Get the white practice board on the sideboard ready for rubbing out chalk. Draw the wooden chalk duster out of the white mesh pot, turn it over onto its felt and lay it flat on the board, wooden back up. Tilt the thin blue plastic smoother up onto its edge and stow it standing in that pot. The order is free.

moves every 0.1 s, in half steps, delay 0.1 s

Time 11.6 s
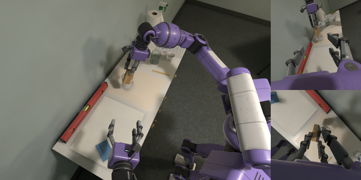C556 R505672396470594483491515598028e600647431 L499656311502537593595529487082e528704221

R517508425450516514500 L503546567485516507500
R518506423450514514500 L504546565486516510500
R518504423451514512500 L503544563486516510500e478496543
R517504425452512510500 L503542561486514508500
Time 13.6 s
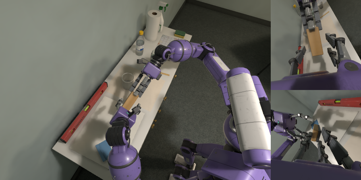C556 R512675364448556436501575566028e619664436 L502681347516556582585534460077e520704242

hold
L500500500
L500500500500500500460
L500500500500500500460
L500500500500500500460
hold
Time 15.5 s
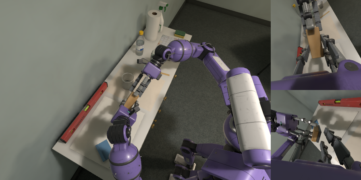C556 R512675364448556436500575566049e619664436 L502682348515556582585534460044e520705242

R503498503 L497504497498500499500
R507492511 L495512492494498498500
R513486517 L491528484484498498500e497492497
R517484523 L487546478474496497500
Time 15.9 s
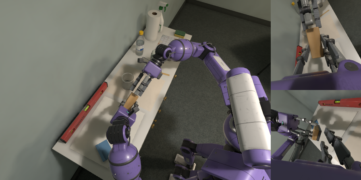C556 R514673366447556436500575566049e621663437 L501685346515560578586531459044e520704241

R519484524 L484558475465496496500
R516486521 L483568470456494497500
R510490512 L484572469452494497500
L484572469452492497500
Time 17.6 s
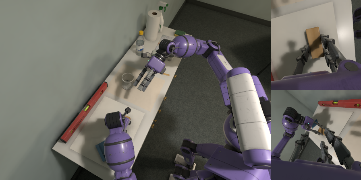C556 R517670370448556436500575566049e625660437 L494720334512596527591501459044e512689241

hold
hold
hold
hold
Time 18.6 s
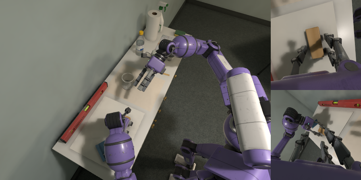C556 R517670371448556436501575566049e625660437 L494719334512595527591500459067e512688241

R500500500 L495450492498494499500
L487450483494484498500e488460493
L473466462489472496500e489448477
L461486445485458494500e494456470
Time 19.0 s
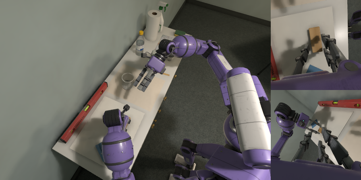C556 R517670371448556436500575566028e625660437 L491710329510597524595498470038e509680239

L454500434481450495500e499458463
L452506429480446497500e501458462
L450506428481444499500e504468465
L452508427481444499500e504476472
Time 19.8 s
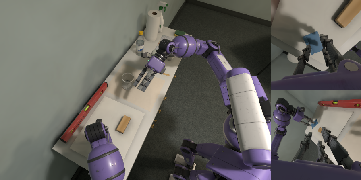C556 R517670371448556436500575566028e625660437 L470713300501600502588498547038e511669227

L478520466495484502500
L488518481
L495512492
hold
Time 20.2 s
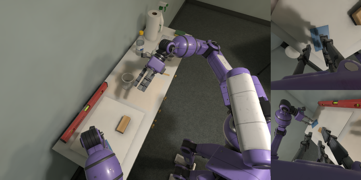C556 R517670371448556436501575566028e625660437 L467717295500600500584499554038e512670225

hold
L500500500
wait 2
L500510500500500500496
L500522500
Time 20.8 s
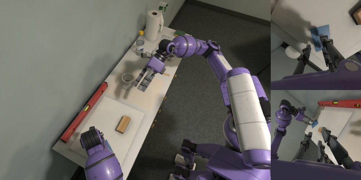C556 R517670371448556436501575566028e625660437 L467717294500600500584500554038e512670225

L501528498
L499526497
L500522500
L500516500
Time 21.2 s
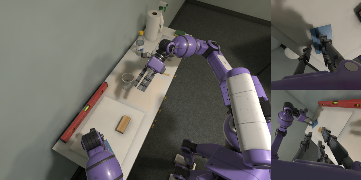C556 R517670371448556436501575566028e625660437 L467723294500600500584500554034e512672224

hold
hold
L500504500499500502473
hold
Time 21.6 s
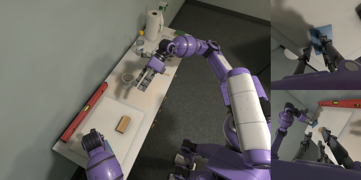C556 R517670371448556436500575566028e625660437 L467723294500600500584500554034e512672224

hold
hold
hold
L500502500500500500500
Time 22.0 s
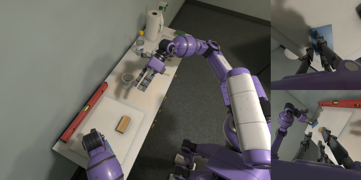C556 R517670371448556436501575566028e625660437 L467724294500600500584500554015e512672224

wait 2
L500488500
L499472502
L504454512504506500500
L513448524508514501500
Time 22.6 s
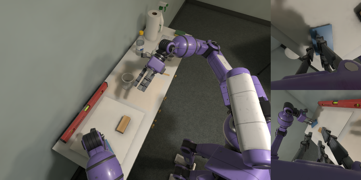C556 R517670371448556436501575566028e625660437 L467720295500600500585500553015e512670224

L522446544516524502500
L532448563522534504500
L539450574526540505500
L539452578528544506500
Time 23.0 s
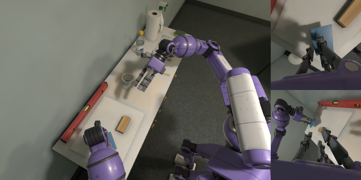C556 R517670371448556436500575566028e625660437 L473708306499599514594497534015e511669225

L539452578529544508500
L541452579528542510500
L541452579529542515500
L541452579528540517500
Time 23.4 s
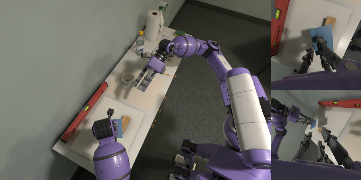C556 R517670371448556436501575566028e625660437 L482697323499594534600500501015e510670229

L539450578528540517500
L539450578529540519500
L539452578528536521500
L539456574528534523500
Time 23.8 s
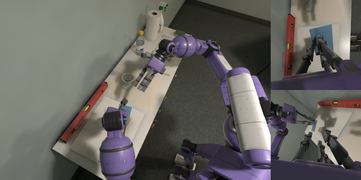C556 R517670371448556436501575566028e625660437 L490687340500585553595517473015e509673235

L530464558523528519500
L522474540517518513500
L511484523508510507500
L505494510503504503500
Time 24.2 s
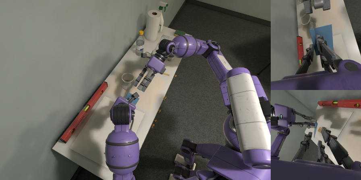C556 R517670371448556436501575566028e625660437 L497680351500576565586533461015e508675239

L501498503502502501500
hold
hold
hold
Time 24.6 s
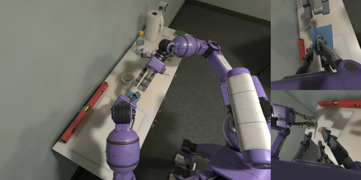C556 R517670371448556436501575566028e625660437 L497679352501575566585534460015e508675239

R494506493
R488514485
R483520477
R480522473
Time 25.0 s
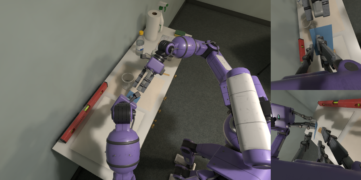C556 R516672368448556436501575566028e622662437 L497679352501575566585534460015e508675239

R481518476
R485514482
R493508491
hold
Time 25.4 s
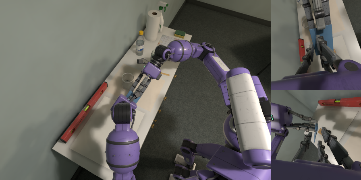C556 R512676364448556436501575566028e618665436 L497679352501575566585534460015e508675239

hold
R500500500500500500472
hold
hold
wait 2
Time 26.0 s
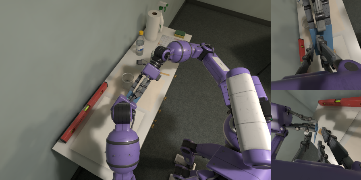C556 R512676364448556436501575566024e618665436 L497679352501575566585534460015e508675239

hold
hold
hold
hold
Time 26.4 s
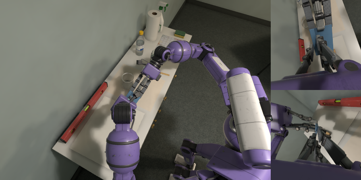C556 R512676364448556436501575566001e618665436 L497679352501575566585534460015e508675239

hold
L500500500500500500519
hold
hold
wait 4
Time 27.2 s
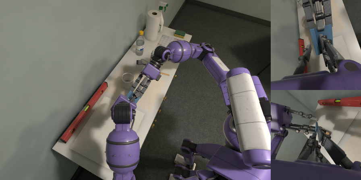C556 R512676364448556436501575566001e618665436 L497679352501575566585534460034e508675239

hold
R502498501 L500496496
R503496503 L500486487
R504494512503502499500 L500474477500500500540
R503494520507502498500 L501462468500500500540
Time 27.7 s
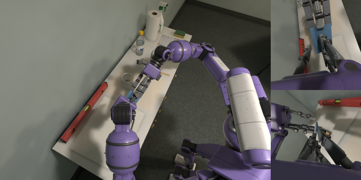C556 R512675365447557437501575566001e619664436 L497676349501575566585534460034e508673237

R500492536515500493500 L501456462500500500540
R495492554526500486500 L500454460500500500540
R489492571537500481500 L498460465500500500540
R486490580542500479500 L500470472500500500540
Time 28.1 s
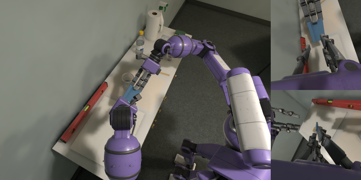C556 R511673376453572448507562579001e615657436 L497667341500575566585535460059e509668232

R484490584544502478500 L500482483500500500540
R484490584545502476500 L500492494500500500525
R486490584545500476500
R486490584543500475500
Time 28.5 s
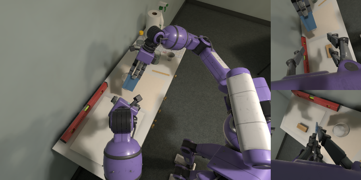C556 R509671394468591474515532594001e603648432 L497664339500575566585535460100e509667230

R486492580541500477500
R486496572537500480500
R486506557530500483500
R484518537521500490500
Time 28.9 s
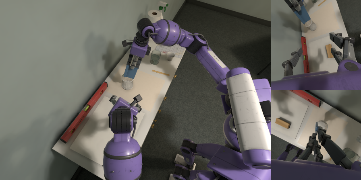C556 R506670410483599498518505598001e592642427 L497664339500575566585535460100e509667230

R486524520510500495500
R490522511
R494516504
R497508501
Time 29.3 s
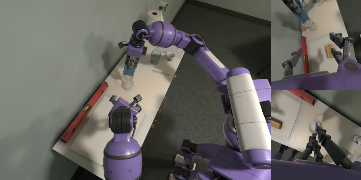C556 R503675413485599503518500598001e590643426 L497664339500575566585535460100e509667230

R498502499
hold
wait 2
R499508502502500501500
R497514501
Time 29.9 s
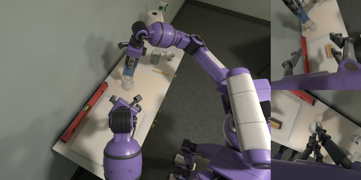C556 R503675413485599503518500598001e590644426 L497664339500575566585535460100e509667230

R497516501
R497514501
R502510501
R504506500
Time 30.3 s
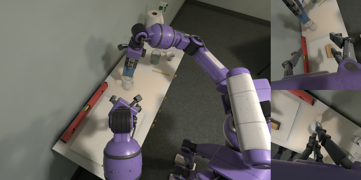C556 R503679413485599504518499598001e591645426 L497664339500575566585535460100e509667230

R505502498
R504500500
R500500500500500496500
R498502499499500491500
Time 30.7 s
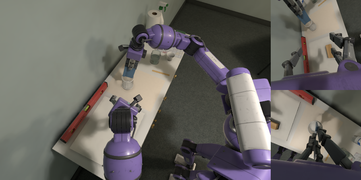C556 R504679413485599504518499598001e591645426 L497664339500575566585535460100e509667230

R494502500498500489500 L498500499
R493504502498500489500
R491506501500500489500e478490484
R493506502500500489500e480484486 Le500504506
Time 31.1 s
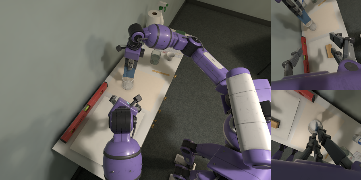C556 R502680413493600502518500598001e585644423 L497664339500575566585535460100e509666230

hold
R497502501
L499498502500500500500
L502500501
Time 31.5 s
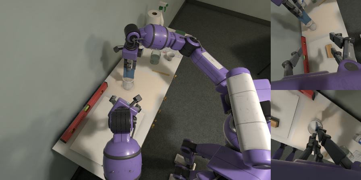C556 R501680413497600501518499598001e583643422 L497664339500575566585535460100e509667231

R500502500
R498510499501500498500
R496518500500500496500
R496532500500500496500
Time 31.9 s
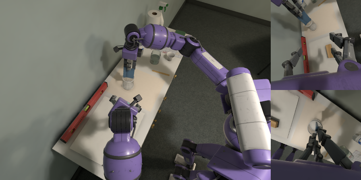C556 R501682413498600502518499598001e583643421 L497664339500575566585534460100e509667231

R496546500500500496500
R497556501
R499558502
R500554500
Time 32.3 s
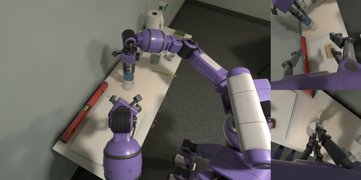C556 R500692413501600501518499598001e582649421 L497664339500575566585534460100e509667231

R500546500
R500532500
R500518500
R500506500
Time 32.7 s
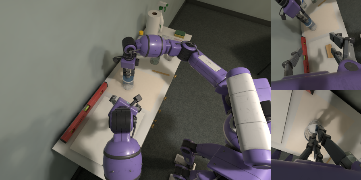C556 R500701413501600501518499598001e583652422 L497664339500575566585534460100e509667231

hold
hold
R500498500500500500510
hold
R500496500
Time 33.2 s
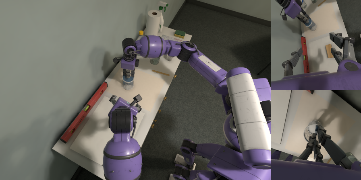C556 R500701413501600501518499598001e583652422 L497664339500575566585534460100e509667231

R500496500
R500498500
R500498500
hold
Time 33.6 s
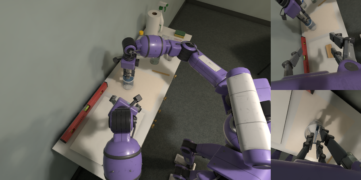C556 R500701413501600501518499598016e583652422 L497664339500575566585534460100e509667231

hold
hold
R500488500
R501476498499502502540
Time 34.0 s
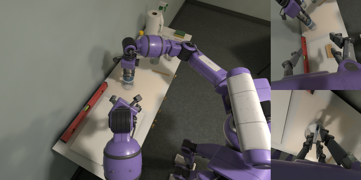C556 R500699413500600501518499598016e583651422 L497664339501575566585534460100e509667231

R506470496503504510540
R513476494508506518540
R522488493512510530540
R528498489515514542540
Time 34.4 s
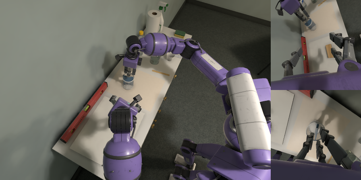C556 R503695412487599507523496597027e591650427 L497664339501575566585534460100e509667231

R533506485516516550540
R534508483515516552540
R532508482513514552540
R530508483512512549523
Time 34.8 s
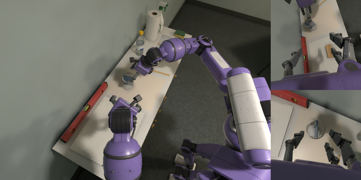C556 R510696409452585523536495593098e613651435 L497664339501575566585534460100e509667231

R524506486507510539500
R517504489503506527500
R508502495503504514500e519496505
R504502500502502505500
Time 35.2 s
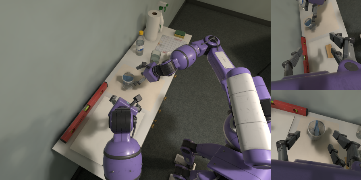C556 R514697406436571530542500591106e622652437 L497664339501575566585534460100e509667231

hold
hold
hold
R492514504
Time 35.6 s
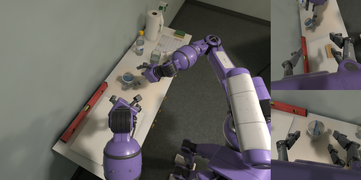C556 R514697407436571530542500591106e622651437 L497664339500575566585534460100e509667231

R483526506
R475536510
R472538513
R471538515
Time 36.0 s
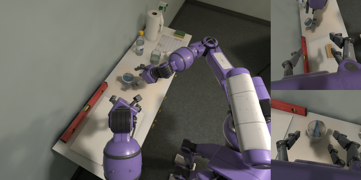C556 R509704408436571530542500591106e619656437 L497664339500575566585534460100e509667231

R471534515
R472530513
R472528511
R478526509
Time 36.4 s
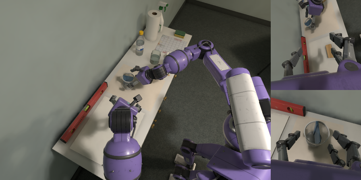C556 R503711412436571530542500591106e615661436 L497664339500575566585534460100e509667231

R485520507
R492510504
R497502501
hold
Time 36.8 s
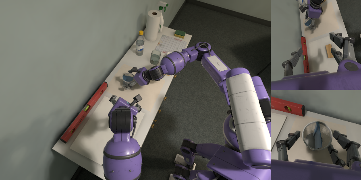C556 R501714413436571530542500591106e613663435 L497664339500575566585534460100e509667231

R500498500499500502467
hold
R500500500500500500500
R500500500
hold
